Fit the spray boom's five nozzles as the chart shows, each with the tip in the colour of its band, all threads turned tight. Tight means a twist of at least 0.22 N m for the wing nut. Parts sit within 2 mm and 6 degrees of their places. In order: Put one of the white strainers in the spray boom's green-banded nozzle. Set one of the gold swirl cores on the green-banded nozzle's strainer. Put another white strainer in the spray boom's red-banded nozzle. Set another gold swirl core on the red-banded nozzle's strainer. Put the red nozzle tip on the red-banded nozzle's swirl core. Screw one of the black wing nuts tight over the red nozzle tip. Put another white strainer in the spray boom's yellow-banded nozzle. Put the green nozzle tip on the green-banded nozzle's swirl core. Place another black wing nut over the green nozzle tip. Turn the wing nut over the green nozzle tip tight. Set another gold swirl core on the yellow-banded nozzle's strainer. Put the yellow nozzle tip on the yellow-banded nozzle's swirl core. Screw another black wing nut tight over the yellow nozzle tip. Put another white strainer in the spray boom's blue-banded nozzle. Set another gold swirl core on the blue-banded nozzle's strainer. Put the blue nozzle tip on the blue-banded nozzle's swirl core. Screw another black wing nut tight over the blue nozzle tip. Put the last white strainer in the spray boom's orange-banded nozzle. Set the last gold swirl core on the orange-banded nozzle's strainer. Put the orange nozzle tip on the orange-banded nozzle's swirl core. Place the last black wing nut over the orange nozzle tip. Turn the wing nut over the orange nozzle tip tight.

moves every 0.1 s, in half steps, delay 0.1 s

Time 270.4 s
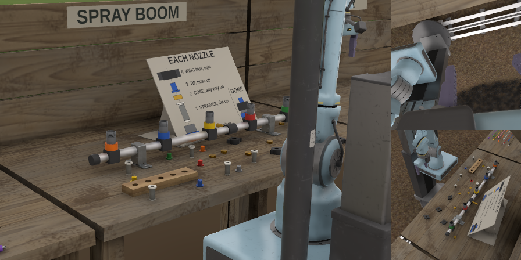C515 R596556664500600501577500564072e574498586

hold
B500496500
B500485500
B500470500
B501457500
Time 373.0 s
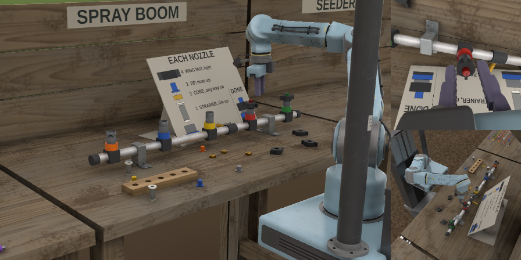C515 R552593725504600499462501408028e619550684

R440526435498428495500e472530520
R440528435498430495500e467534522
R442532435499430497500e464540523
R442536435499430497500e462544523
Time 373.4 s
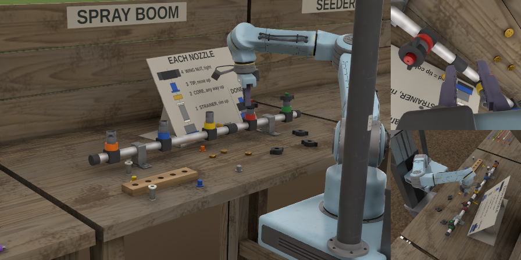C515 R539599711508600501515500401028e613556688

R442544435499430496500e456550523
R443550433501430496500e452556523
R449556435501432498500e450566523
R453560441501436498500e453570519
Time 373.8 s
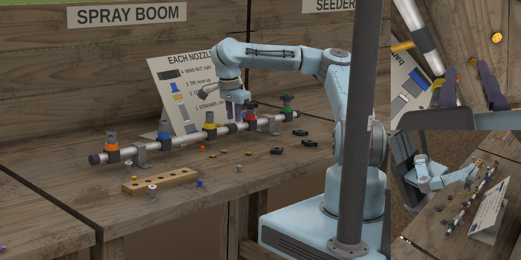C515 R528608699508599506558500419028e604567693

R462560451501448498500e459568515
R473554463503460499500e464562511
R484540479502478501500e483542507
R493528491e490524503
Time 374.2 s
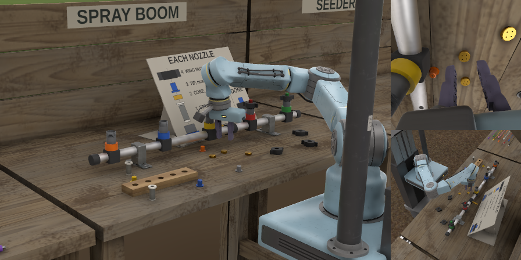C515 R519621688506599511586500450028e595581697

R499514497e497510501
Re500502500
hold
hold
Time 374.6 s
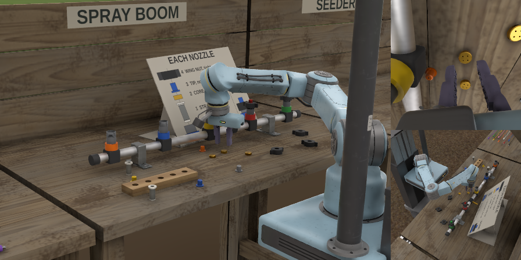C515 R519624687506599511587501450028e594584697

R500500500
hold
R502506501
R506514502
R506522502
R504524501e501526503
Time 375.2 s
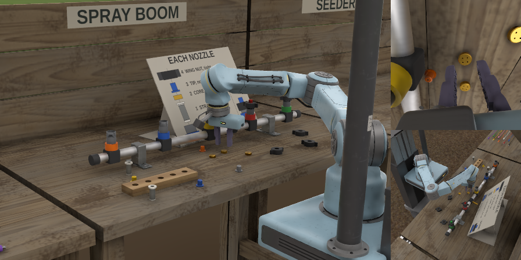C515 R519625687506599511587501450028e595585697

R502522501e499524502
R503516499e504514501
R503510497e502510501
hold
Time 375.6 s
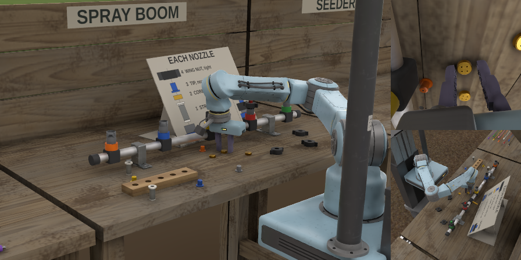C515 R520630687506599511587501450028e595590698

hold
hold
R500500500500500500487
hold
hold
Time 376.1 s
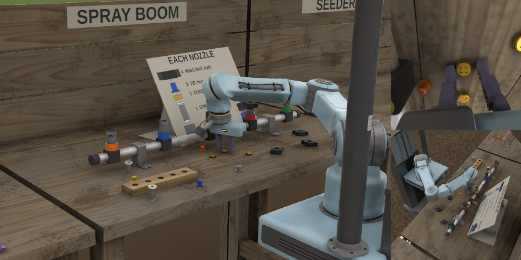C515 R520630687506599511587501450028e595591698

hold
hold
R500500500500500500491
R500490500500498500500
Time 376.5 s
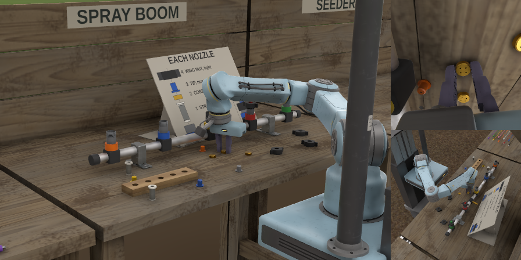C515 R520630687506599511587501450019e595591698

R500472500500496500500
R497448501500488500500e495462496
R496422501498478499500e494450494
R492406504498470499500e491440490
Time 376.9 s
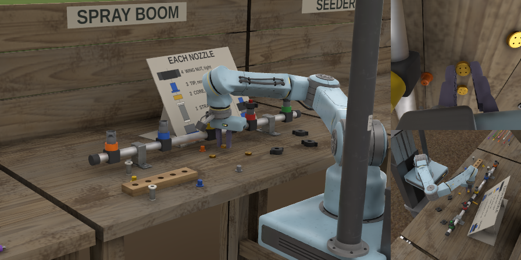C515 R520624687505599511589501454019e595586697

R488400509500466500500e492430487
R481406519500464500500e487426483
R470414532500464500500e479436482
R462438542500466500500e469462487
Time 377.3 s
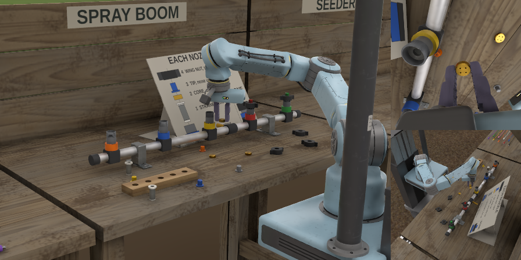C515 R517604689503599511597500477019e594572695

R457472549500472500500e461494495
R464500542502480501500e470510500
R479516524502490501500e482512502
R493518508502496501500e495510502
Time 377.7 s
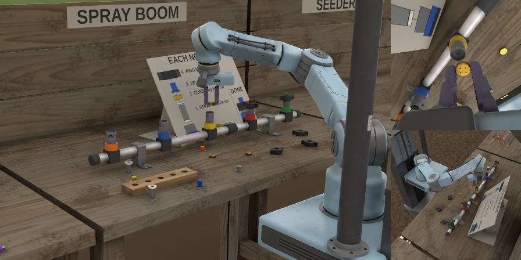C515 R509596698500599511600500498019e586568693

R497512503
hold
hold
R503512499
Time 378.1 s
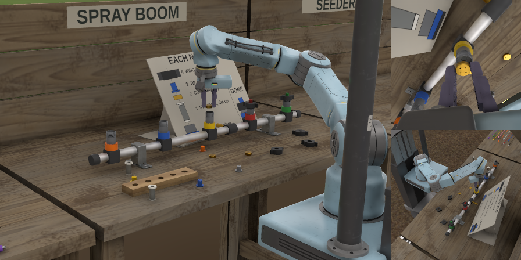C515 R508598700500599512600500500019e586569693

R504522499
R504518501
R502508501
R500504500
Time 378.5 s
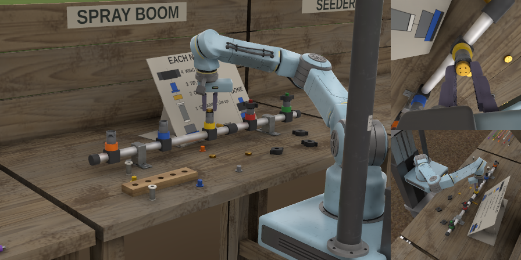C515 R509601700500599512600500500019e587571694

R500504500
hold
hold
R500502500500500500510
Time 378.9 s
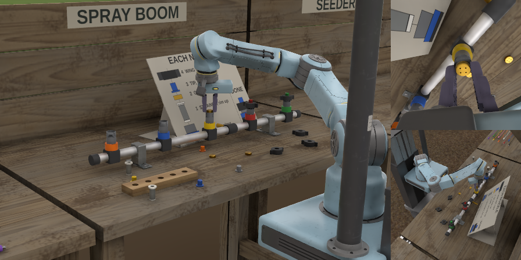C515 R509602700500599512600500500019e587572694

R500502500500500500507
hold
hold
hold
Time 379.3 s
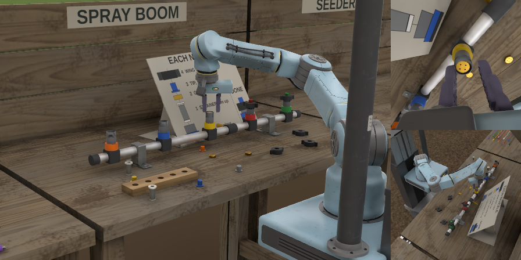C515 R509602700500599512600500500029e587572694

R500500500
R496496499
R492486493
R487476483500498500494
